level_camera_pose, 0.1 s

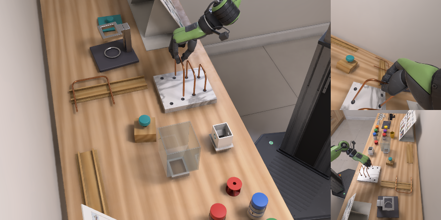R 45 901 1008, -18 98 -6, -98 -18 2, 0, tips 15 40 124, 24 50 125, 6 51 125, -10 41 61. Base. Camera 1067, 0 76 66, 100 0 0
R511725502482598494402482502000t500500500i500500500m500500500r500500500 B500500500

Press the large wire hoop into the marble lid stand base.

R511726502483598494402483502000t500502499i499498499m500500499
